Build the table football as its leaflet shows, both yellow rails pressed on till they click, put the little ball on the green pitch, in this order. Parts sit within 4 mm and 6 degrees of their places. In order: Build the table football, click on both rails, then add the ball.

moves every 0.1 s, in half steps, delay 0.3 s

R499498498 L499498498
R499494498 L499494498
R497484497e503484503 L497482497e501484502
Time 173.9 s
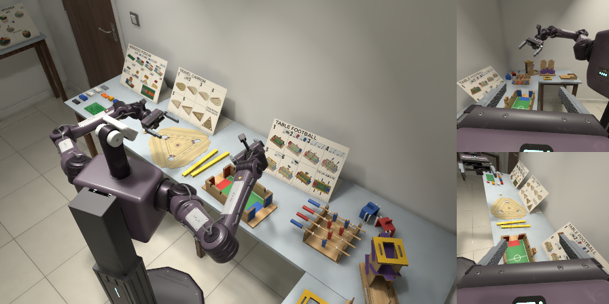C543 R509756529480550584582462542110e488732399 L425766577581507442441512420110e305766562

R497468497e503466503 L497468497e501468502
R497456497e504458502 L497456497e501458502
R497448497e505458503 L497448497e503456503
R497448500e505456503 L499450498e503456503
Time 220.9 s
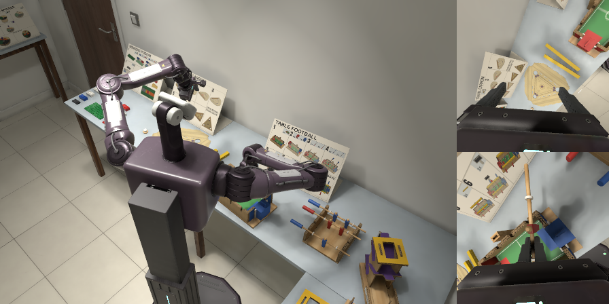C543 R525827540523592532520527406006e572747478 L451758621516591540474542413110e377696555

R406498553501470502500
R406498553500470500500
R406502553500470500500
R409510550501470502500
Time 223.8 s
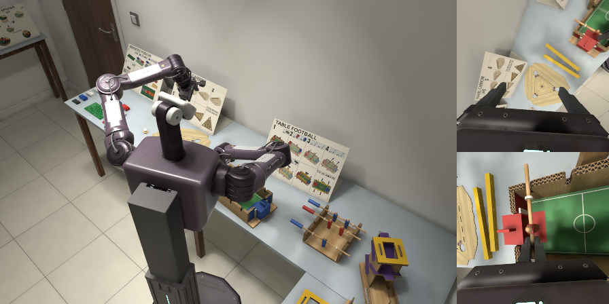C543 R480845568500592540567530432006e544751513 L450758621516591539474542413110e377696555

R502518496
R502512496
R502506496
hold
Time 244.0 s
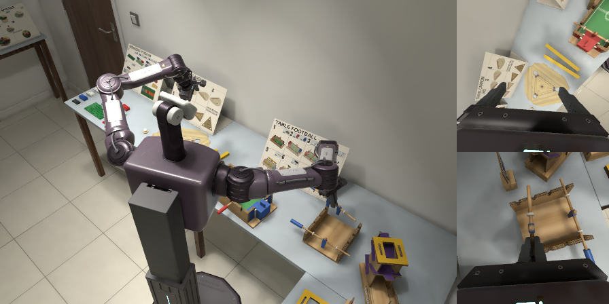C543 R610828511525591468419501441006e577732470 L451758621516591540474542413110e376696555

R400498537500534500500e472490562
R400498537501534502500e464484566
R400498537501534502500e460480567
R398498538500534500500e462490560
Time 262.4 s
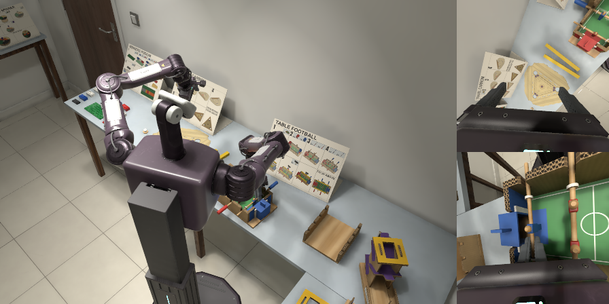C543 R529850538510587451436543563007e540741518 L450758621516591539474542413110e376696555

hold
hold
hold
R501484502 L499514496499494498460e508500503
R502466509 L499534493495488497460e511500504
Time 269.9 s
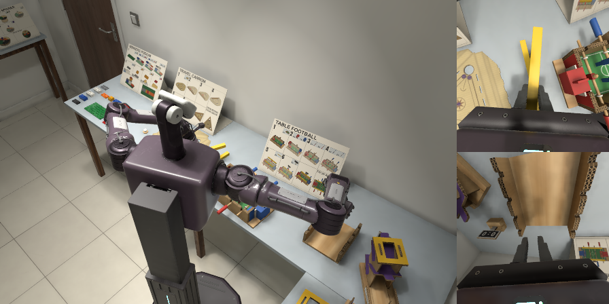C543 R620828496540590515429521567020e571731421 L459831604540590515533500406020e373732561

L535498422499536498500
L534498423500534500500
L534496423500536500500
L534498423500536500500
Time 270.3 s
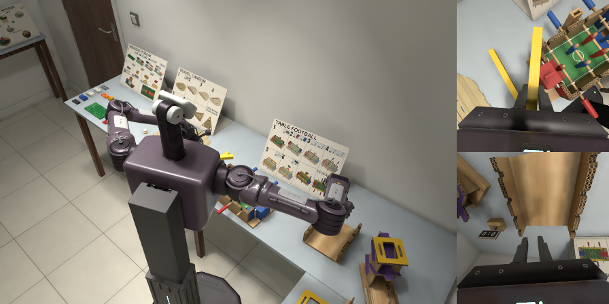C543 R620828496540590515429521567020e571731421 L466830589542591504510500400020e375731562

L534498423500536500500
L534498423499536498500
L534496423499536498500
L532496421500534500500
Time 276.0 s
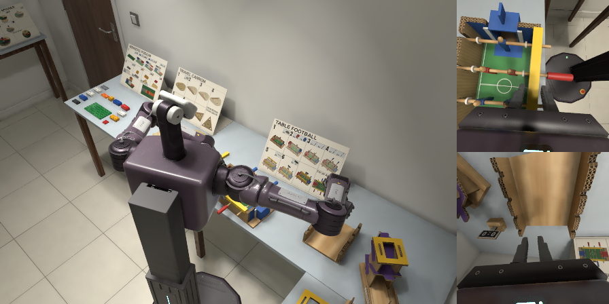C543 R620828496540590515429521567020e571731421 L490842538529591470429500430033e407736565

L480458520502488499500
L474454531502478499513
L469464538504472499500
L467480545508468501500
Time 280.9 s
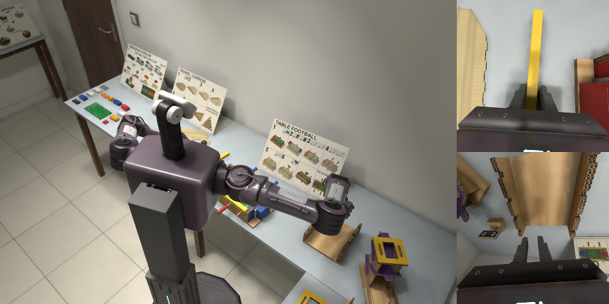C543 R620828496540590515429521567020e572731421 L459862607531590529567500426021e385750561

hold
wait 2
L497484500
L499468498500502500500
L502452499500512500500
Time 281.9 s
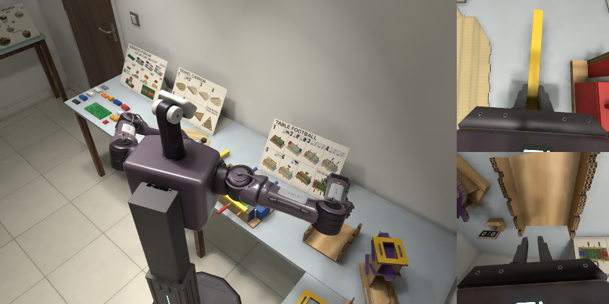C543 R620828496540590515429521567020e571731421 L459856607532591527564500423020e382746561

L508434488500536500500
L517438480500536500500
L526444472500536500500
L535458464500536500500
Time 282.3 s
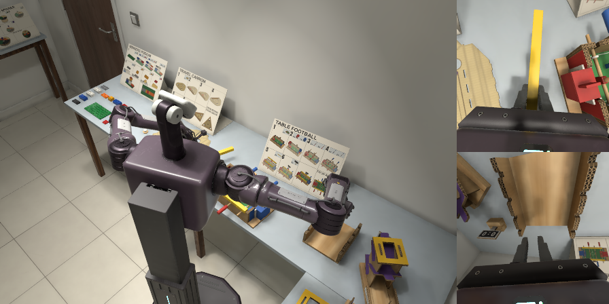C543 R620827496540590515429521567020e571731421 L460841606539590518542500409020e377737562

L540470457500536500500
L544482453499536498500e537484513
L547490451499536498500
L547496451500534500500
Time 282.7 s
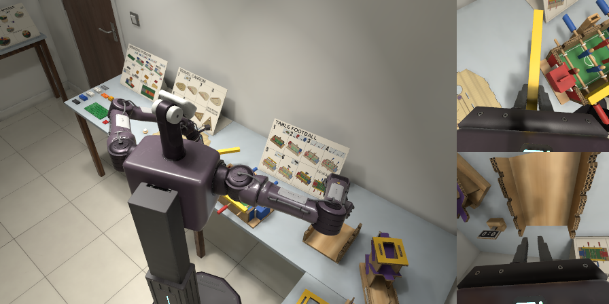C543 R620828496540590515429521567020e571731421 L467829599542591505512500401020e380729564

L546498449500534500500
L546500449500536500500
L545498451500536500500
L545498451500536500500
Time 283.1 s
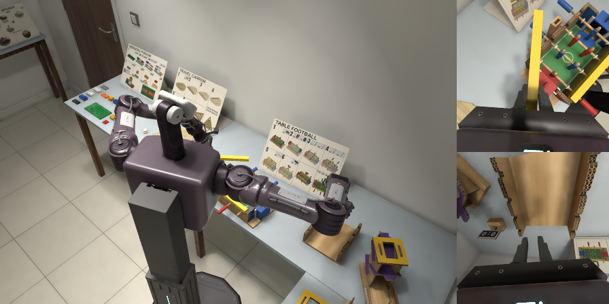C543 R620828496540590515429521567020e571731421 L476827589542591495488500401020e386727565

L545498451500536497500
L545498451500536497500
L544498453500534500500
L542498453500532500500
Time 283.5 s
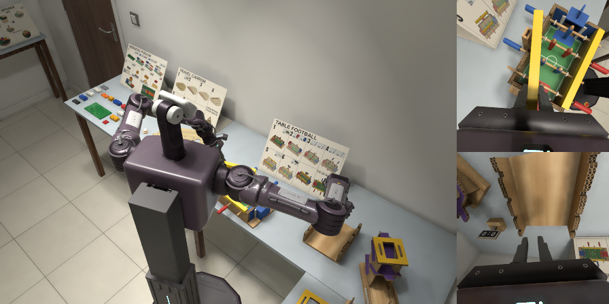C543 R620828496540590515429521567020e571731421 L487827579539591483461500408020e398726566

L535498459500528500500
L523498472500520500500
L514496483500514500500
hold
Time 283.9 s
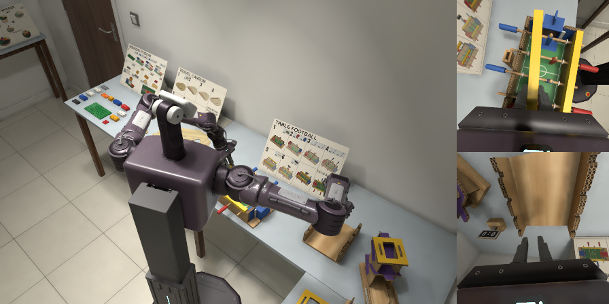C543 R620828496540590515429521567020e571731421 L497827568533590473438500422020e410726565

hold
L496500498
hold
L499498498
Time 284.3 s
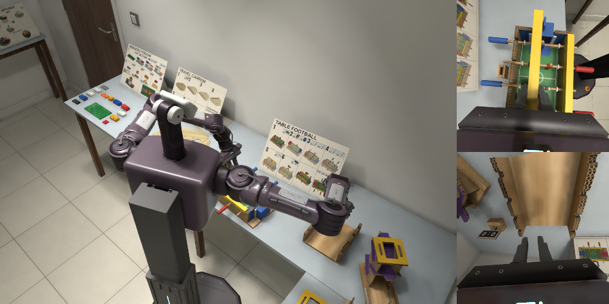C543 R620828496540590515429521567020e571731420 L501827564530591470429500430020e416725563

hold
B503499500
B512495499
B524490499
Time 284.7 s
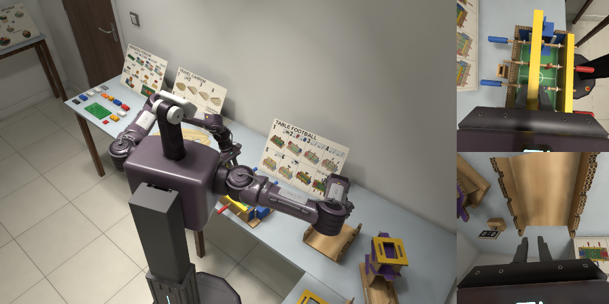C543 R620828496540590515429521567020e571731420 L501827564530590470429500429020e416725563

B530487499
B530487499
B522490499
B510496499
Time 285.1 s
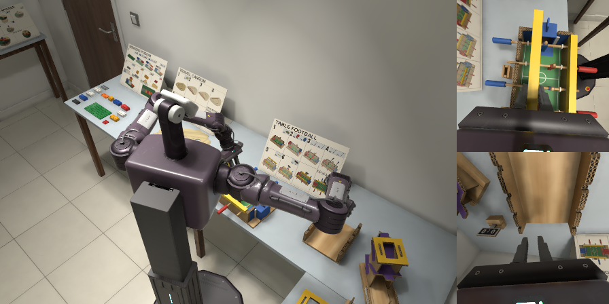C543 R623827499541590515429521568020e575731425 L504826567530591470429500429020e421725568

L487490488
hold
hold
hold
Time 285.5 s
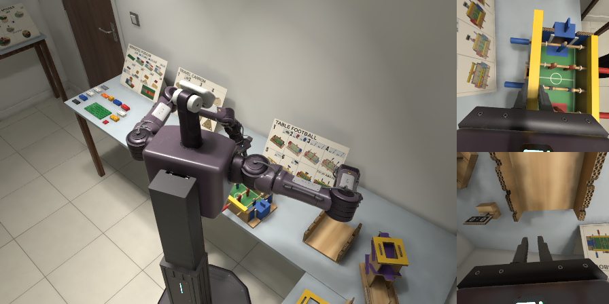C543 R632829508540591514429521568020e582731431 L514828577529591469429499430020e428725576

hold
hold
hold
hold
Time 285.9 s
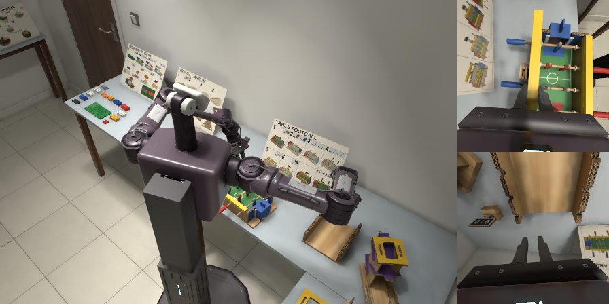C543 R630827506540590515430521568020e582731431 L512827575530590470429500430020e428725575

hold
L499508498
L500522500
L497536500
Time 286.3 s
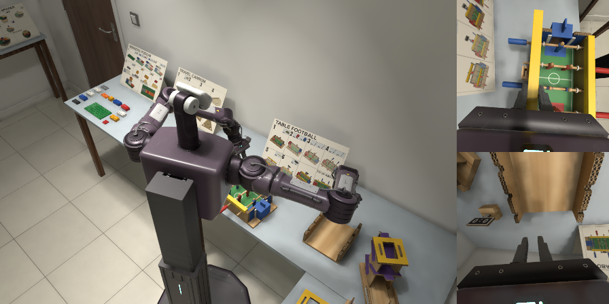C543 R631828507540590514429521568020e582731431 L512827575530591469429500430020e427725575

L496544498500502497500
L496534495
L495520497
L497508500
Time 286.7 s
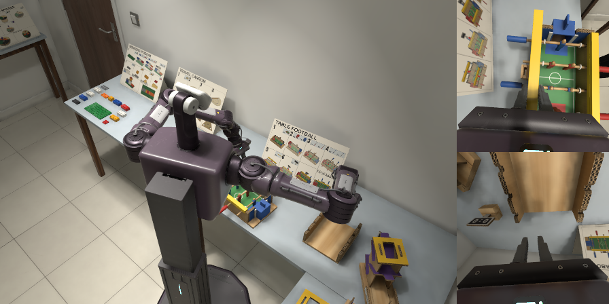C543 R631828507540590514429521568020e582731432 L512832575529591469429499430020e429728575

hold
hold
hold
hold
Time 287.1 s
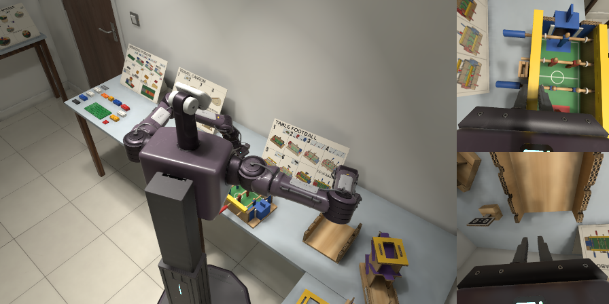C543 R630827507540590514429521568020e582731431 L512838575530590469428500430020e430732574

L496498498
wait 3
L497504500498500501500
L499508498500500503500
L499510498
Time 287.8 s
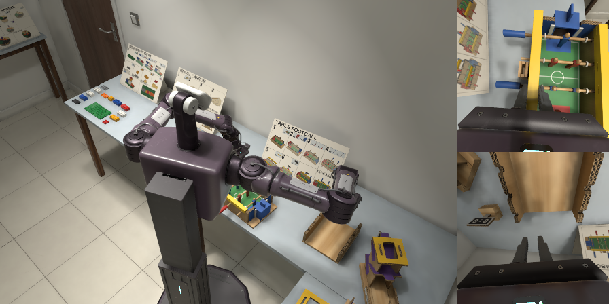C543 R631828507540590514429521568020e582731431 L512838575530590469428500430020e430732574

L499508498
L497506500
L497506500
L497508497
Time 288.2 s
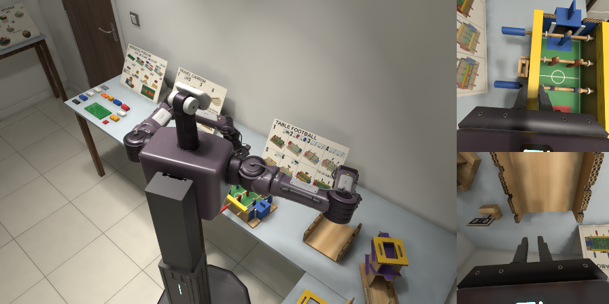C543 R631828507540590514429521568020e582731431 L512840575529591469428499430020e431733574

L497508497
hold
hold
hold
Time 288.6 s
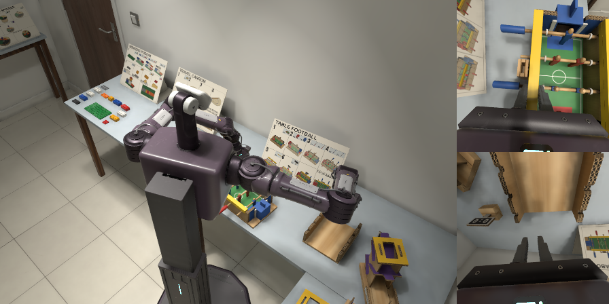C543 R631828507540590514429521568020e582731431 L512842575529591469428499430020e432734574

L496504498
L497508497
L497512497498500501500
L497518497
L497522497
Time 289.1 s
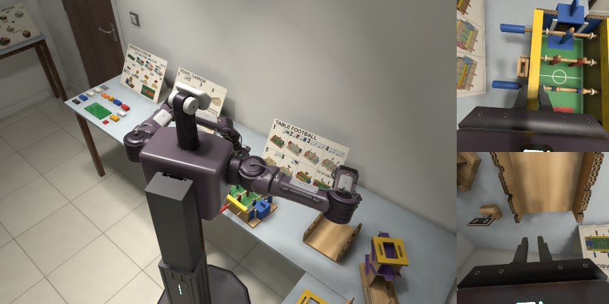C543 R631828507540590514429521568020e582731431 L512842575530590469428500430020e432735574

L499526496
L499526496
hold
L497520497
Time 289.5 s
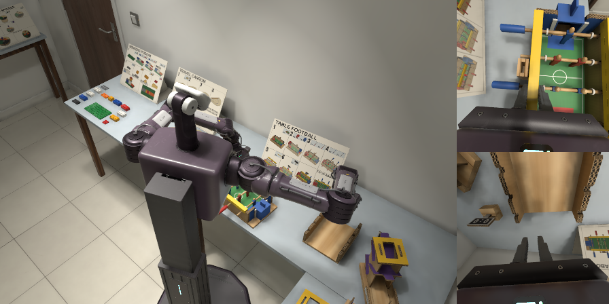C543 R630827506540590514429521568020e582731432 L512843575530590469428500430020e433736573

L497512497
L496504498
L496498498
L496496498
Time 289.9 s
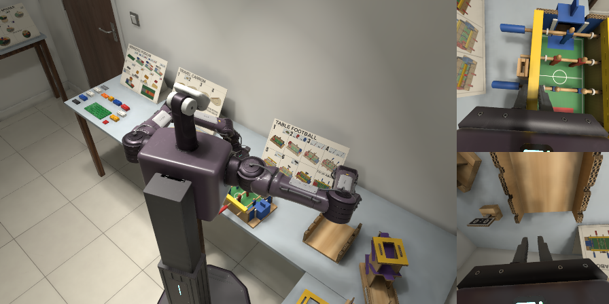C543 R630828506540590514429521568020e582731432 L512843575530590469428500430020e432736573

L496494498
hold
hold
L497496500
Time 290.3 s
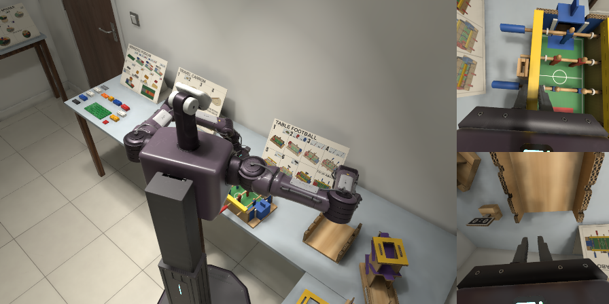C543 R631828507540590514429521568020e582731432 L512843575530590469428500430020e432735574

L497498500500500500513
L496500498
hold
hold
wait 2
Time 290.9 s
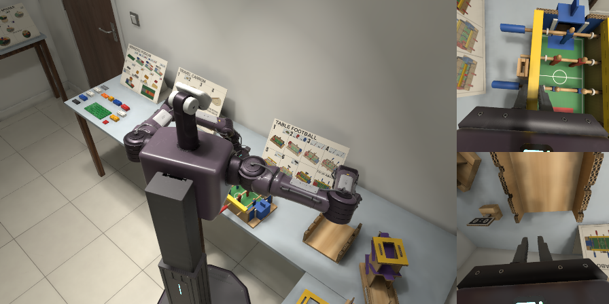C543 R631827507540590514429521568020e582731431 L512843575530590469428500430020e432735574

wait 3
L499498498
hold
L499498498
hold
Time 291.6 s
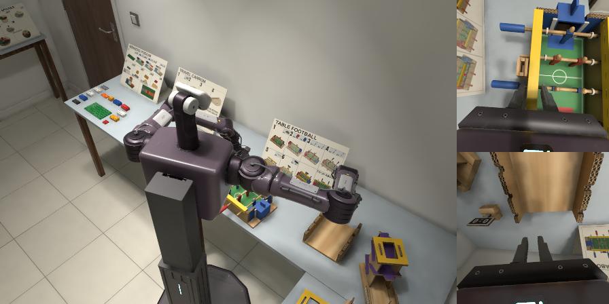C543 R631828507540590514429521568020e582731431 L512843575529590469428499430033e432735573

hold
R500498497498494501514 L493484504
R503500492497488505500 L487470509
R508500488492482509500 L473456518507492499500
R512500484489474512500 L459450523516484500500
R514500483489470512500 L447460525521480500500
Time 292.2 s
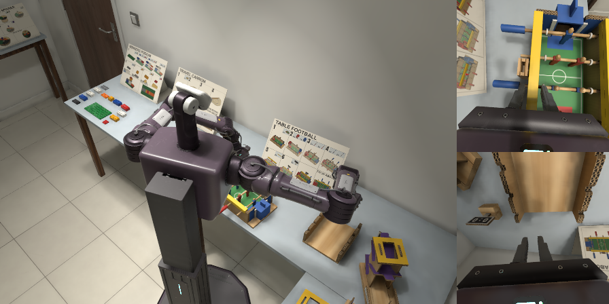C543 R631828506539591515427520565020e582731431 L512840576530590469428500430033e431734574

R514502480488468511500 L439478521524478500500
R515502481485468510500 L436490518527478500500
R517502480485468510500 L432494519525476502500
R517502480484468509500 L423494522524474503500
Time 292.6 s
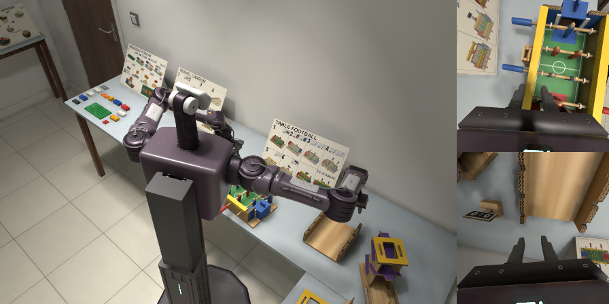C543 R634828503528595514414518548034e582731433 L502832581532593485437509423033e419726577

R517502480482468507500 L415494521522474504500e429502495
R517500480484470506500 L405494522517474504500e420508490
R517500477484470506500 L396494521514474504500
R517500477483468504500 L395492520514474504500e418506479
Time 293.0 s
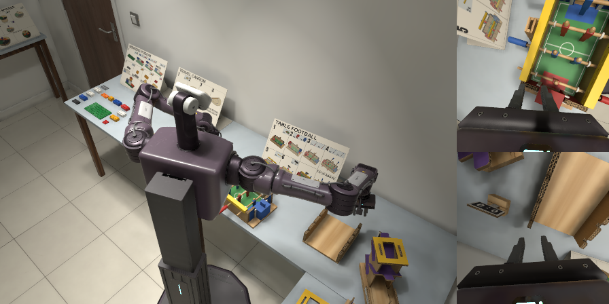C543 R639830499517598508404515522034e585730438 L487830586532594509453524415033e405722577

R518500479481468503500 L399492521514474504500e418514473
R521500479481468503500 L405492519515476505500
R521500479483470502500 L419494517514478507500e451508477
R520500477482470500500 L442496513511482506500e468514485
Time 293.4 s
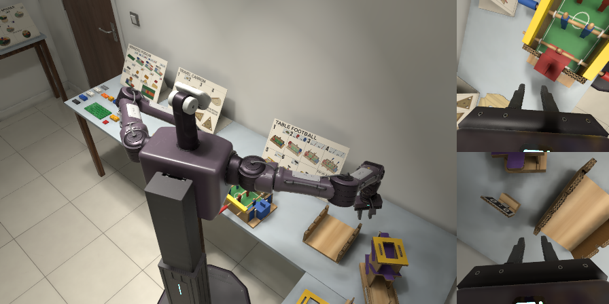C543 R643830494512599499401512497034e587729446 L465829591526593526470533411033e385723574

R522500476480468499500 L464496507507490505500e481512490
R521500479482468497500 L483498502504496502500
R521500479483468496500
R523500477483468496500
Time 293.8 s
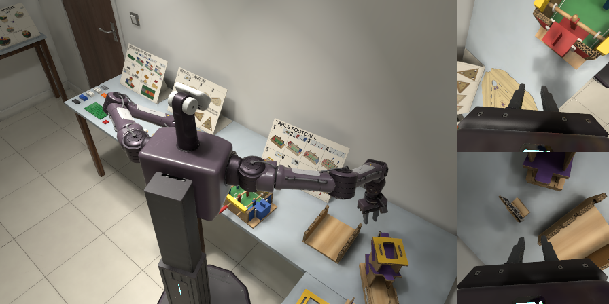C543 R648831490512599488405508471034e589729454 L449828595517591538482541410033e372725568

R523498480482470495500
R524498479482470492500e501510513
R523498480483468493500
R520498480485470492500
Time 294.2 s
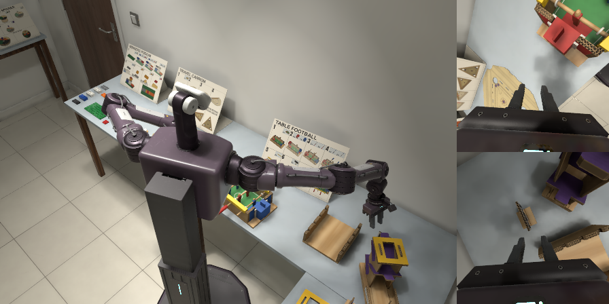C543 R654831485518596478415504448034e589729459 L448828595516591539482542411033e371726568

R518498484488474492500
R515498487492482494500
R511498488495492497500
R505498493499496498500
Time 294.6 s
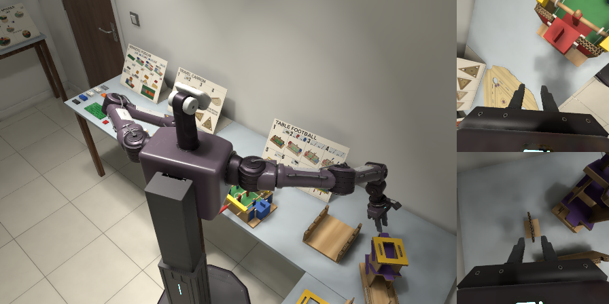C543 R659831481529591472429501429034e589730459 L448828595516591539482542411033e371726568

hold
hold
R500508494 L496498498
R503522492
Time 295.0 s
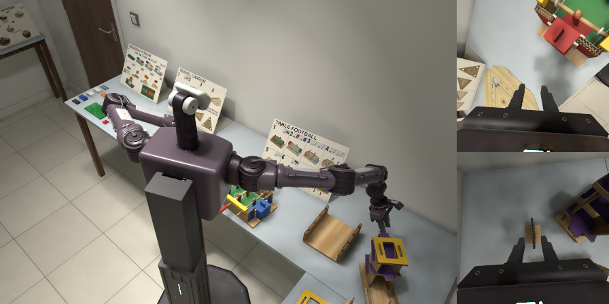C543 R662832479533590471435500424034e589730459 L448828595516591539482542411033e371726568

R506534489
R509540486
R509536486
R506526489
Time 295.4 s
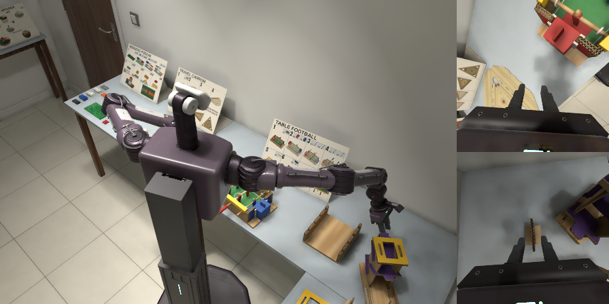C543 R662835478533590472434500424034e589731460 L448828595516591539482542411033e371726567

R505516493
R503510495
R499506496
hold
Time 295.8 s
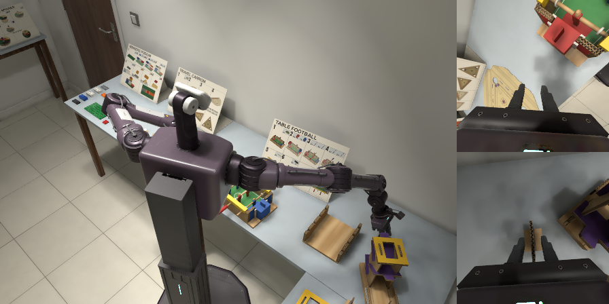C543 R665843476533590471434500425034e589736465 L448828595516591539482542411033e371726567

hold
R497496500500502500466
hold
hold
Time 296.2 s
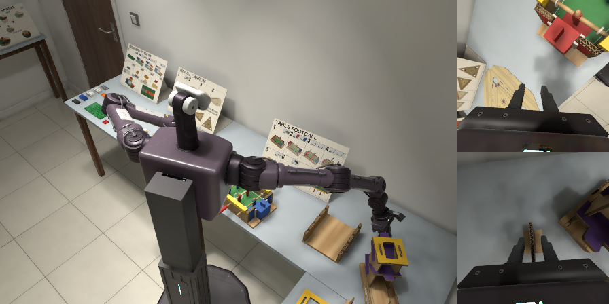C543 R666845475533590472434500424034e589737467 L448828595516591539482542411033e371726567

hold
hold
hold
hold
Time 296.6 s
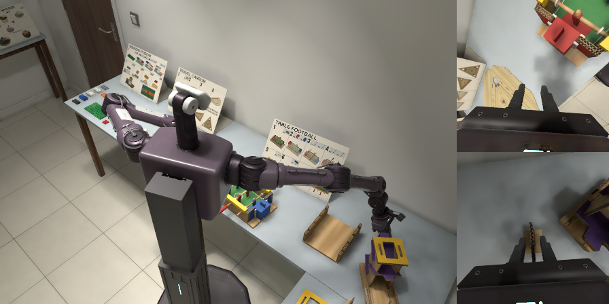C543 R666845475533590471434500425022e589738467 L448828595516591539482542411033e371726567

hold
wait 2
R497484500
R497468500
R497458497
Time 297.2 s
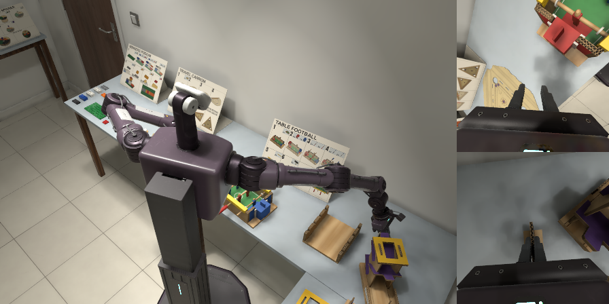C543 R666845475533590471434500425005e589738467 L448828595516591539482542411033e371726567

R497454497
R497452497
R496446498
R496426498502502499500
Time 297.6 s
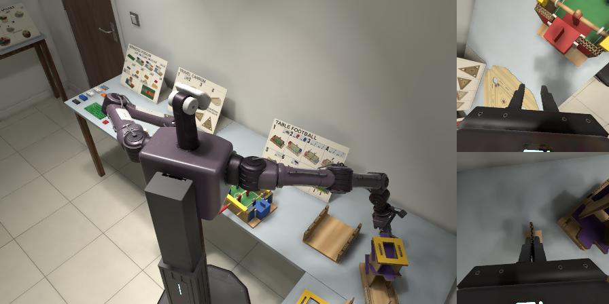C543 R666837475533590471434500425005e589733462 L448828595516591539482542411033e371726567

R497406500506504498500
R497396500510504496500
R497394500513502494500
R493394498516502494500
